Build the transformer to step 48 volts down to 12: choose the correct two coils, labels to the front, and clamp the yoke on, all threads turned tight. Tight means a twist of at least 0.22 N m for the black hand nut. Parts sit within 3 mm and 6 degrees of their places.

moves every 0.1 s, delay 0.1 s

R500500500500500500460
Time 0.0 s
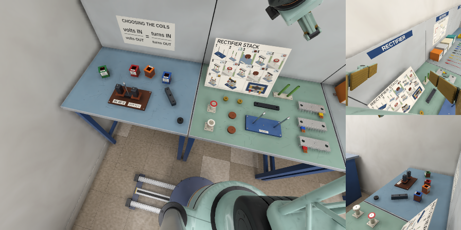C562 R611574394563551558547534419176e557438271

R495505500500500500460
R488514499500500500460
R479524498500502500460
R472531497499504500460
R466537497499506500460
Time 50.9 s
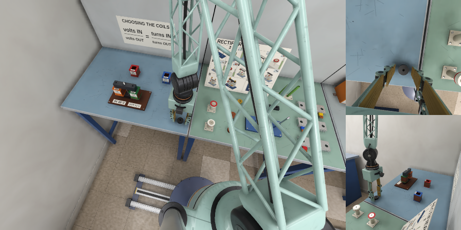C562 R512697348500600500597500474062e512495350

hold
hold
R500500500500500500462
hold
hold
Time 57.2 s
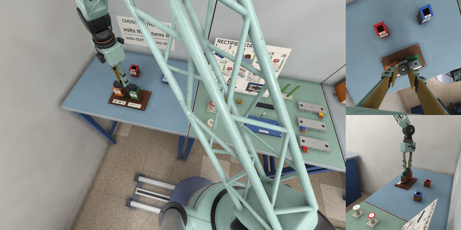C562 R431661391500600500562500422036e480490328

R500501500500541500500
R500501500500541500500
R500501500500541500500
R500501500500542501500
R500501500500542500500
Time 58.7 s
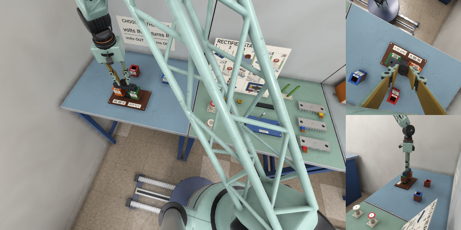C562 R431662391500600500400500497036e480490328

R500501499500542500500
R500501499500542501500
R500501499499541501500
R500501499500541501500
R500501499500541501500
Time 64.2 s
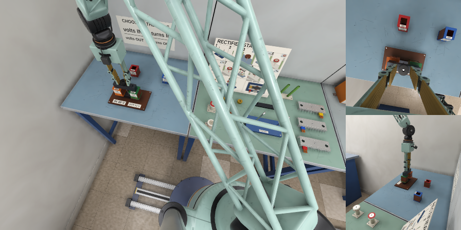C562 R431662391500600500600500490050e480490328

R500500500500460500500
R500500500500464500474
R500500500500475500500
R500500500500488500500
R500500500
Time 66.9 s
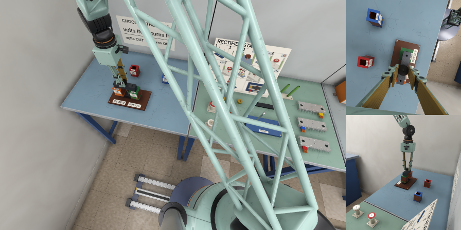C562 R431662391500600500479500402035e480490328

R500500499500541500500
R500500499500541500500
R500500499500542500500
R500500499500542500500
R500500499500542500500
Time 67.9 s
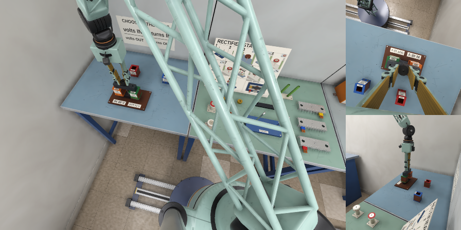C562 R431662391500600500402500518035e480490328

R500500499500541500500
R500500499500541500500
R500500499500542500500
R499500499500542500500
R499500499500542500500
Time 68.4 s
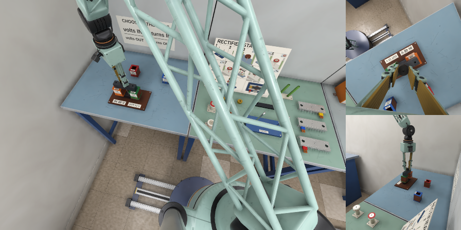C562 R431662391500600500442500581035e480490328

R499500499500541500500
R500500499500542500500
R500500499500542500500
R500500500500541500500
R499500500500541500500
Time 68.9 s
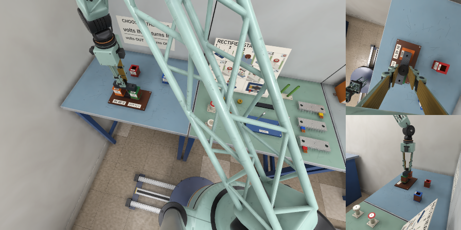C562 R431662391500600500523500597035e480490328

R499500500500541500500
R499500500500531500500
R500500500500514500500
hold
hold
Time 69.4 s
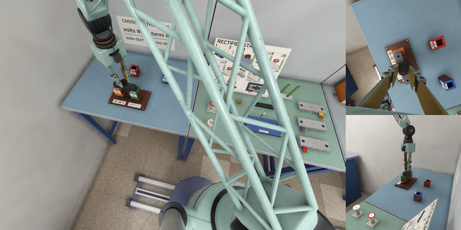C562 R431662391500600500567500574035e480490329

R499500500500495500514
R499500500500489500500
R499500500500476500500
R500499499500464500500
R501500500500459500500
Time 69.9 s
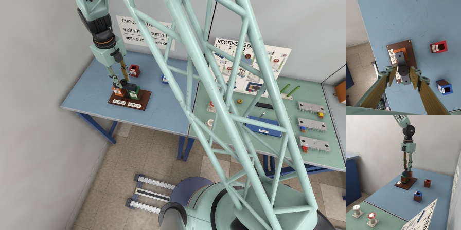C562 R430662391500600500553500585050e480490328

R500500500500458500500
R500500500500458500500
R500500500500459500500
R500500500500458500500
R500500500500458500500
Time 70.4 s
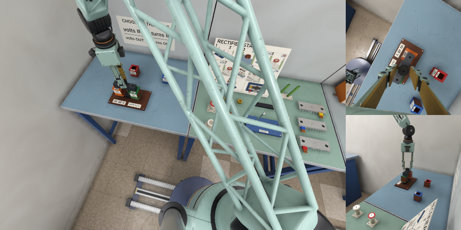C562 R431662391500600500479500598050e480490328

R500500500500459500500
R500500500500459500500
R500500500500458500500
R500500500500458500500
R500500500500458500500
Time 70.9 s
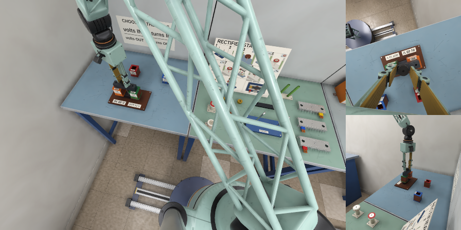C562 R431662391500600500417500555050e480490328

R500500500500459500500
R500500500500459500500
R500500500500459500500
R500500501500458500500
R500500500500458500500
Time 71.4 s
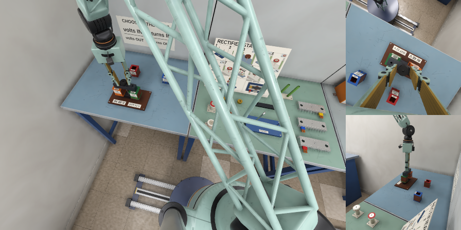C562 R431662391500600500403500474050e480490328

R500500500500458500500
R500500500500459500500
R500500500500459500500
R500500500500458500500
R500500500501458500500
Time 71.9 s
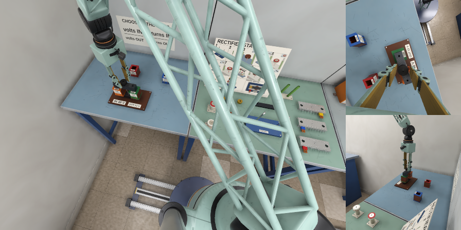C562 R431662391500600500442500418050e480490328

R500500500501458500500
R500500500500459500500
R500500500500459499500
R500500500500458499500
R500500499500458500500
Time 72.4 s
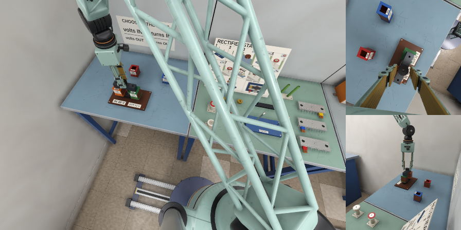C562 R431662391500600500515500401050e480490328

R500500500500459500500
R500500500500459500500
R500500500500458500500
R500500500500458500500
R500500500500459500500
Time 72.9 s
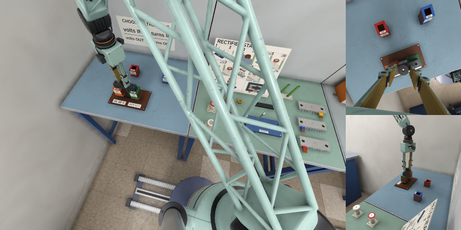C562 R431662391500600500580500440050e480490328

R500500500500459500500
R500500500500458500500
R500500500500458500500
R500500500500461500500
R500500500500465500474
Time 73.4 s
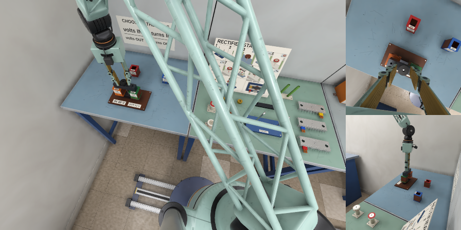C562 R431662391500600500598500520050e480490328

R500500500500474500500
R500500500500488500500
R500500500500497500500
hold
hold
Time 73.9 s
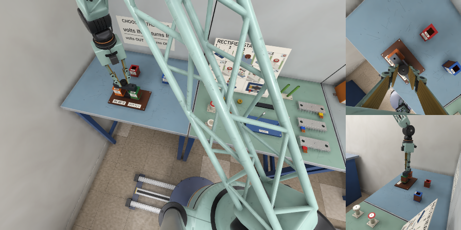C562 R431662391500600500587500548036e480490328

hold
hold
R500500500500512500500
R500500500500524500500
R500500500500534500500
R499500500500539500500
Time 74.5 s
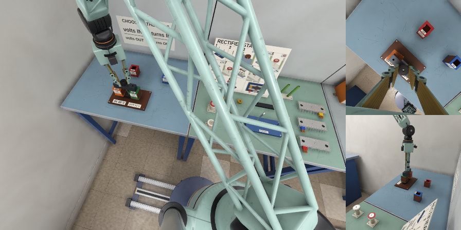C562 R431662391500600500596500527036e480490328

R500500500500542500500
R500500500500541500500
R500500500500541500500
R500500500500541500500
R500500500500542500500
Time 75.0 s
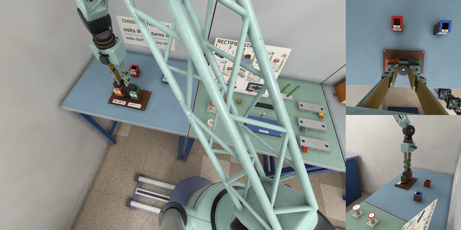C562 R431662391500600500592500460036e480490328

R500500500500542500500
R500500500500542500500
R500500500500541500500
R500500500500541500500
R500500500500542500500
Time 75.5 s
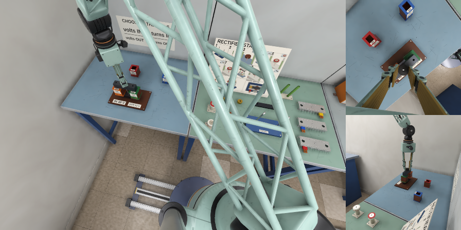C562 R431662391500600500538500408036e480490328

R500500500500542500500
R501500499500541500500
R500500499500541500500
R500500499500542500500
R500500499500542500500
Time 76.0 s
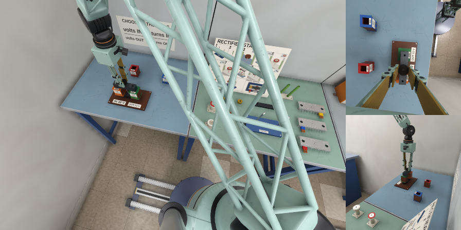C562 R431662391500600500464500407036e480490328

R501500499500541500500
R500500499500541500500
R500500499500542500500
R500500499500542500500
R500500499500542500500
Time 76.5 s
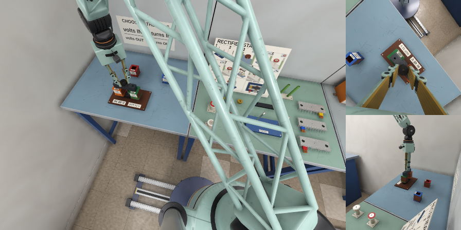C562 R431662391500600500406500465036e480490329

R500500499500542500500
R500500499500541500500
R500500499500541500500
R500500499500542500500
R500500499500542500500
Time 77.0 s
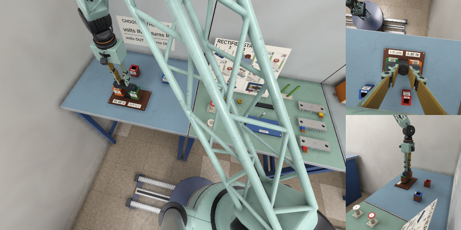C562 R431662391500600500406500533036e480490329

R499500499500541500500
R499500499500541500500
R499500499500542500500
R499500499500542500500
R499500499500541500500
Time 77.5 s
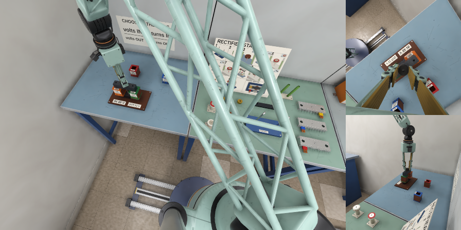C562 R431662391500600500455500589036e480490328

R499500499500541500500
R499500499500542501500
R499501500500542501500
R499501500500541500500
R499501500500541500500
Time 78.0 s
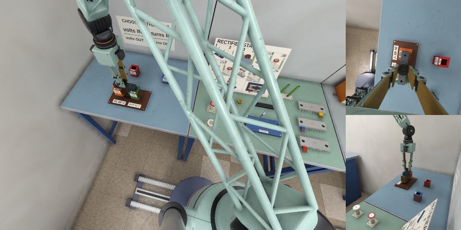C562 R431662391500600500530500595036e480490329

R499501500500530500500
R499500500500514501500
hold
hold
R499500500500495500514
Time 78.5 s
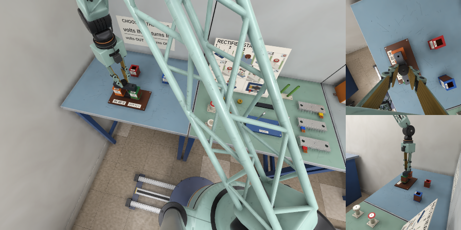C562 R431662391500600500567500574036e480490329

R499500500500488500500
R499500500500476500500
R500500500500465500500
R500500500500459500500
R500500500500458500500
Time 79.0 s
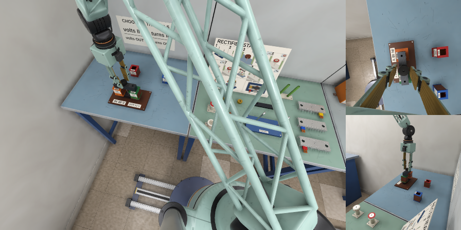C562 R430662391500600500533500595050e479490328

R501500500500458500500
R501500500500458500500
R500500500500458500500
R500500500500458500500
R500500500500458500500
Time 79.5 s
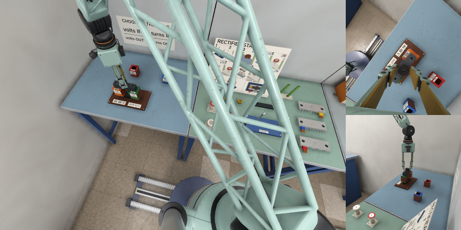C562 R431662391500600500457500590050e480490328

R500500500500459500500
R500500500500459500500
R500500500500459500500
R500500500500458500500
R500500500500458500500
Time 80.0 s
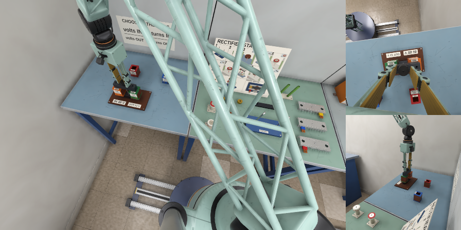C562 R431662391500600500409500542050e480490328

R500500500500458500500
R500500500500458499500
R500500500500459499500
R499500500500459500500
R500500500500458500500
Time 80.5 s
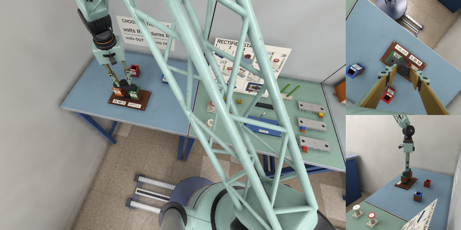C562 R431662391500600500408500460050e480490328

R500500500500458500500
R500500500500458500500
R500500500500459500500
R500500500500459500500
R500500500500459500500
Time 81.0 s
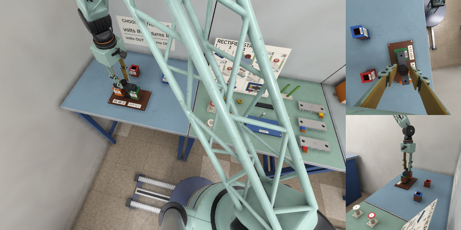C562 R431662391500600500463500407050e480490328

R500500500500458500500
R500500500500458500500
R500500500500459500500
R500500500500459500500
R500500500500459500500
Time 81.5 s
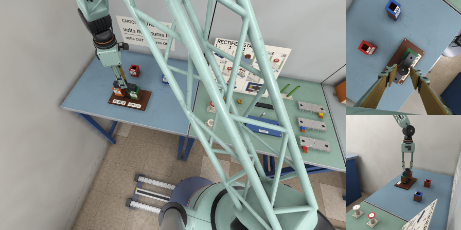C562 R431662391500600500531500405050e480490329

R500500500500458500500
R500501500500458500500
R500500500500459500500
R500500500501459500500
R500500500501458500500
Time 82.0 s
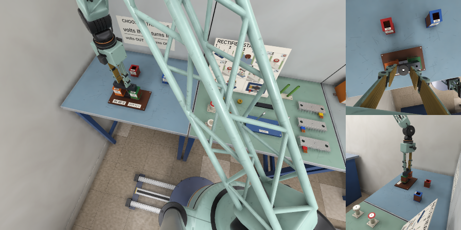C562 R431662391500600500588500453050e480491329

R500500500500458500500
R500500500500458500500
R500500500500461500500
R500500500500465500474
R500500501500475500500
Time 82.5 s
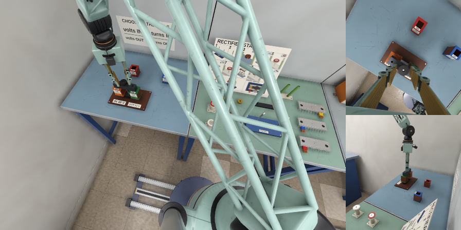C562 R431662391500600500594500533050e480490328

R500500500500488500500
R500499500500497500500
hold
hold
hold
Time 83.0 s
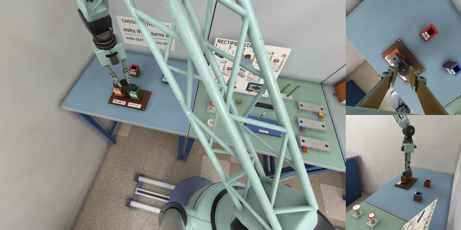C562 R431663391500600500588500548036e480490328

hold
R500499500500512500500
R500499500500524500500
R500500499500534500500
R500500499500539500500
R500500499500541500500
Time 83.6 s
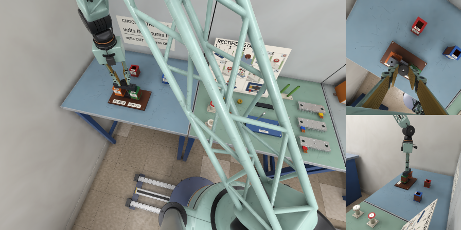C562 R431663391500600500599500513036e480490328

R500500500500541500500
R500500500500542500500
R500500500500542500500
R500500499500541500500
R500500499500541500500
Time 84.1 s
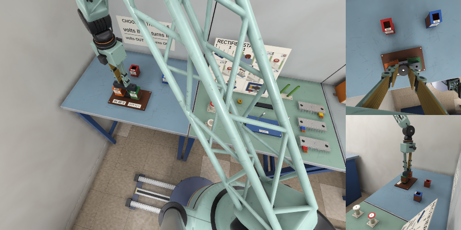C562 R431663391500600500580500440036e480490329

R500500499500542501500
R500500500500542501500
R500500500500541500500
R500500499500541500500
R500500499500542500500
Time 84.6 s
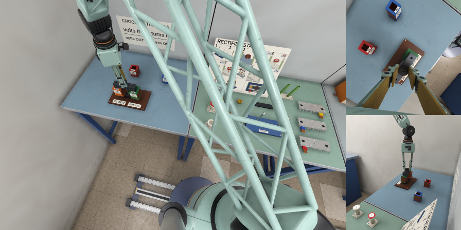C562 R431663391500600500509500400036e480491329

R500500499500542501500
R500500499500542501500
R500500500500541500500
R500500500500541500500
R500500500500542500500
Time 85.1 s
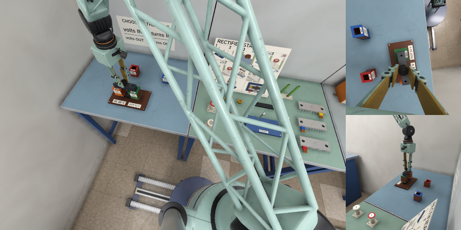C562 R431663391500600500443500417036e480490329

R500500499500542500500
R500500499500542500500
R500500500500542500500
R500500500500542500500
R500500500500541500500
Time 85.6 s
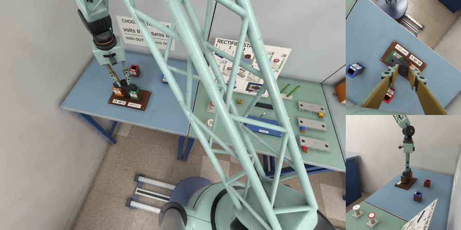C562 R431663391500600501402500481036e480490329

R500500499500541500500
R500500500500541501500
R500500500500542501500
R500500500500542501500
R500500499500542501500
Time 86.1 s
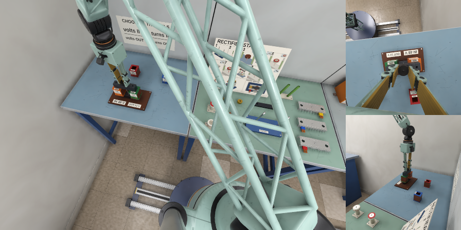C562 R431663391500600500416500554036e479491329

R500500499500542501500
R500500500500541501500
R500500500500541501500
R500500500500542501500
R500500499500542500500
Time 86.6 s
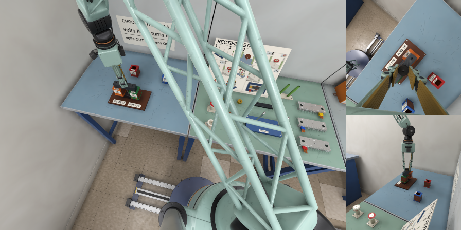C562 R431663391500600500477500597036e479491329

R500500499500541500500
R500500499500542500500
R500500500500542500500
R500500499500541500500
R500500499500530500500
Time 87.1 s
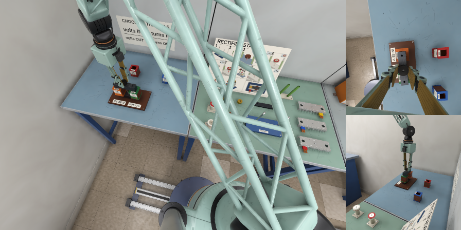C562 R431663391500600500551500586036e480491329

R500500499500514500500
hold
hold
R500500499500495500513
R500500499500488500500
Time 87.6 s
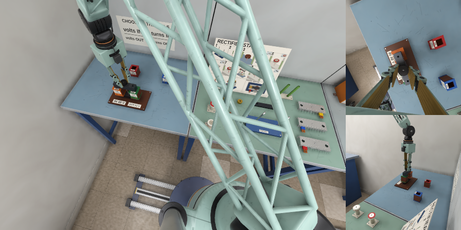C562 R431663391500600500567500574036e480491329

R500499500500475500500
R500499501500464500500
R500500500500459500500
R500501500500458500500
R500500500500458500500
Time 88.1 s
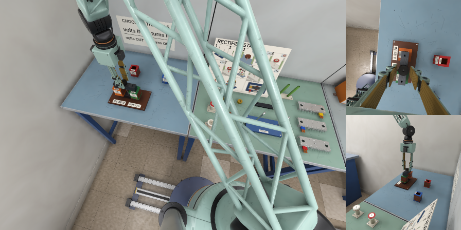C562 R431663391500600500518500598050e480491329

R500500500500458500500
R500500500500458500500
R500500500500458500500
R500500500500459500500
R500500500500459500500
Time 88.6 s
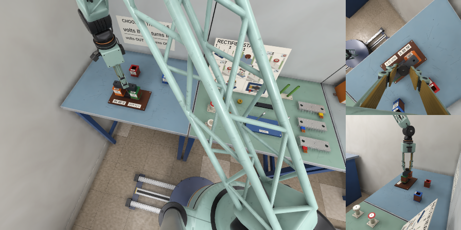C562 R431663391500600500444500583049e480491329

R500500500500458500500
R500500500500458500500
R500500500500459500500
R500500500500459500500
R500500500500458500500
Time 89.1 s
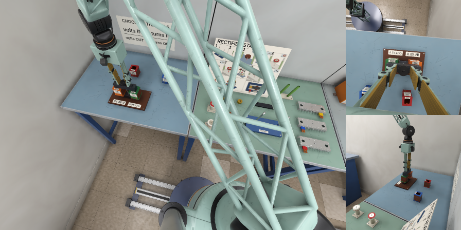C562 R431663391500600500402500520049e480491329

R500500500500460500500
R500500500500463500500
R500500500500472500474
R500500500500485500500
hold
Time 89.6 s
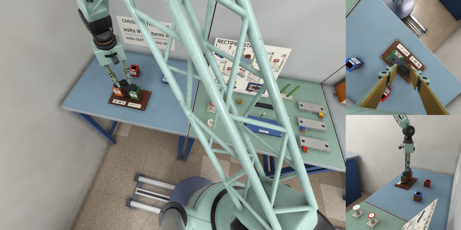C562 R431663391500600500409500458037e480491329

hold
hold
hold
R499500500500512500500
R499500500500524500500
R500500500500534500500
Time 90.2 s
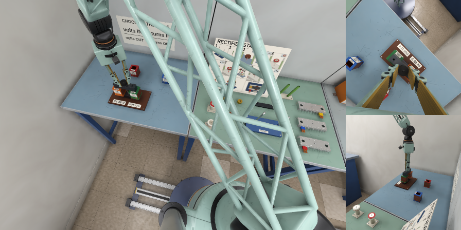C562 R431663391500600500407500463036e480491329

R500500500500539500500
R500500500500542500500
R500500500500542500500
R500500500500542500500
R500500500500542500500
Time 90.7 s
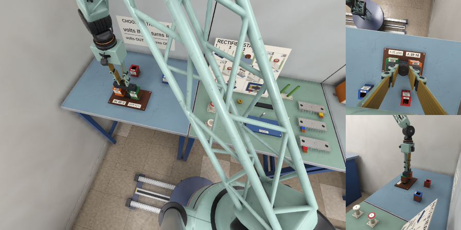C562 R431663391500600500408500539036e480491329

R500500500500541500500
R500500500500541500500
R500500500500542500500
R500500500500542500500
R500500500500536500500
